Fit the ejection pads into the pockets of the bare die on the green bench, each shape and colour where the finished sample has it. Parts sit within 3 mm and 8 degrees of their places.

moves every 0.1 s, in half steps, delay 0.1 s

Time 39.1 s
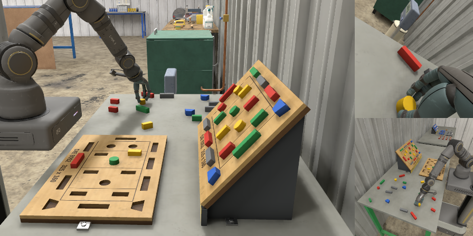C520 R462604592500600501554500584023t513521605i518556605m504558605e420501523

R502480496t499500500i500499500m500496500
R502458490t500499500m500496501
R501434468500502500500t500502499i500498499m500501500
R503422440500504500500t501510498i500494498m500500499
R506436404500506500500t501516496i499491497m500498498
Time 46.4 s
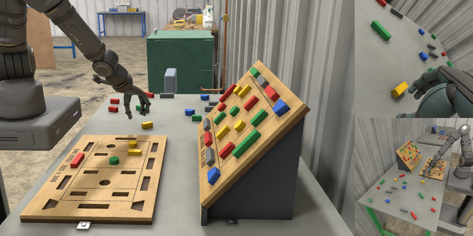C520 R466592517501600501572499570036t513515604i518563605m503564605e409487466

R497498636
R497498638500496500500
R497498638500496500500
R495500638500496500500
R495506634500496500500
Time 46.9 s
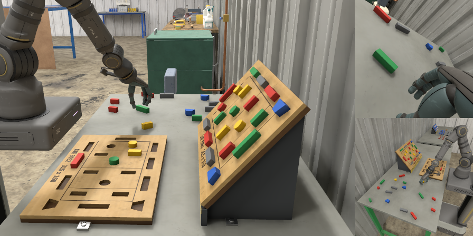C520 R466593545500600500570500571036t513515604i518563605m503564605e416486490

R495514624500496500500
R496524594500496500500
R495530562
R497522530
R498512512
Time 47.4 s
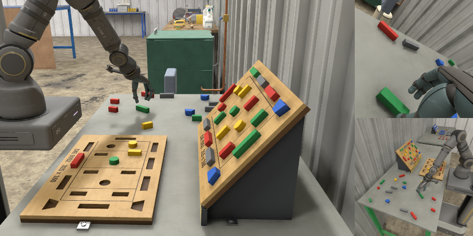C520 R466596566500600500569500572036t513515604i518563605m503564605e418489505

hold
hold
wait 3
R500498496
hold
hold
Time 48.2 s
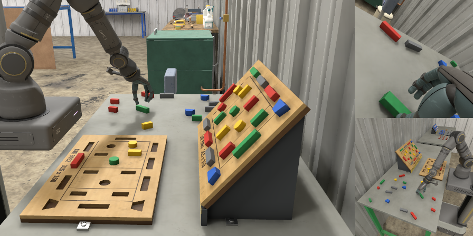C520 R465598567500600500569500573036t513515604i518563605m503564605e419490506

hold
R500510500t500503500i500498500m500498500
R500522500t500505500i500496500m500496500e528516491
R500530500i500495500m500496500e534522489
R502528498t500504500i500496500m500496500e532522489
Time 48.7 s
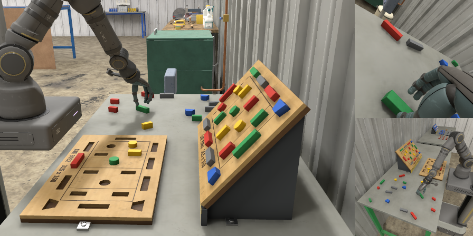C520 R465601567500600500569500573029t513519604i518560605m503561605e422492505

R500520498t500504500i500496500m500496500e522516495
R500512498i500496500m500496500e512510498
Rt500504500i500496500m500496500e506504500
Rt500504500i500496500m500496500
Rt500504500i500496500m500496500
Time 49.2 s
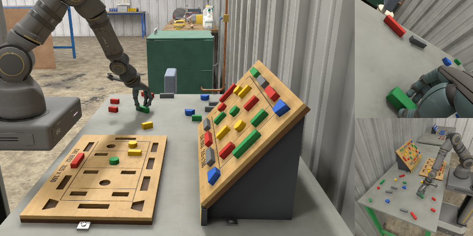C520 R465604567500600500569500573019t513523604i518555605m503555605e425494505

R500498498t500504500i500496500m500496500
R500482496t500504500i500495500m500496500
R502464492t500499500i500501500m500495500
R505440474500506500500t500506498i500497498m501499499
R511428452500514500500t501513496i499493497m501498498
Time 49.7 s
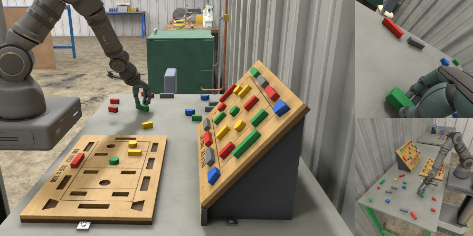C520 R465599566500600500569500572013t513525605i518551605m503550605e421491504

R516436420500524500500t501518494i499490497m501497498
R521456393500530500500t501516495m500496498
R525478375500532500500i500490497m500495498
R527492367500532500500t501514495
R527498365500534500500
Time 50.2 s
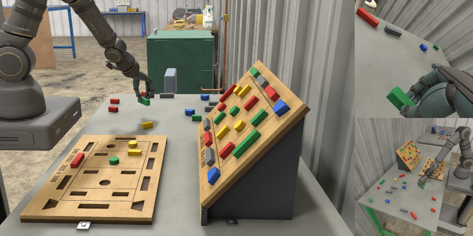C520 R470590545500600500582500557010t513528604i518551605m504551605e411484495

R527500365500534500500
R527500365500534500500
R527500365500532502500
R527500365498532502500
R527500365498534500500
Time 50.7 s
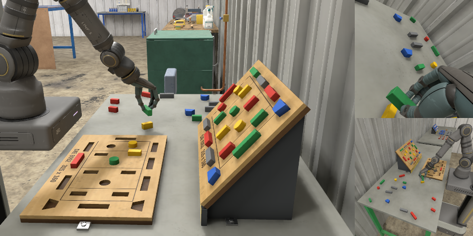C520 R475590517500600501593500536010t513528604i518551605m504551605e408482484

R527500365498534500500
R527500365500534500500
R527502365500532500500
R527506367500532500500
R525514375498532500500
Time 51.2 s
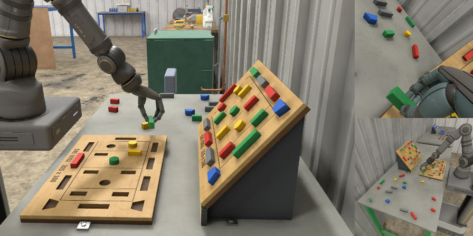C520 R481590489500600500599500513010t513528604i518551605m504551605e406483475

R521526387498530500500
R516536418498524500500
R511540450500518500500
R505530478
R502516492
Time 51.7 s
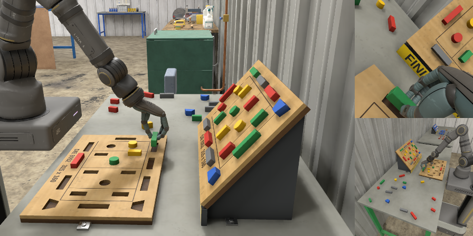C520 R484597473500600500600500496010t513528604i518551605m504551605e411487468

hold
hold
hold
R498502500500500496500
R496502500500500492500e491506474
Re491506474
